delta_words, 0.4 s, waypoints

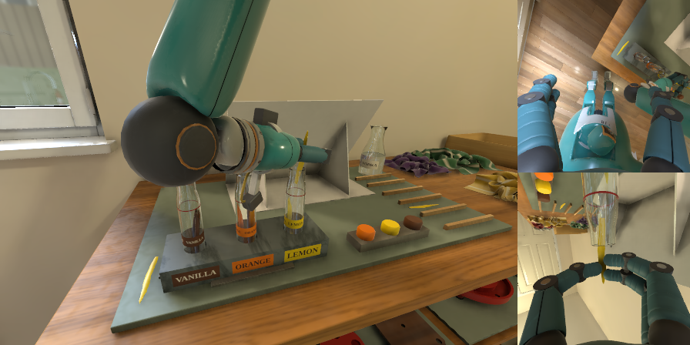R 76 91 342, 62 23 75, -77 0 64, 1, tips 0 -11 129, 12 8 130, -12 7 131. L -222 -134 153, -1 100 0, 70 0 72, 126, tips 0 75 145, 12 -74 147, -12 -74 147. Base. Head -46 21. Camera 294, 0 36 93, 100 0 0

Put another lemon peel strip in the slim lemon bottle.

R right 0 tipaway 0 open 13t500493500i500508500m500509500 L right 0 B500500500 E501500
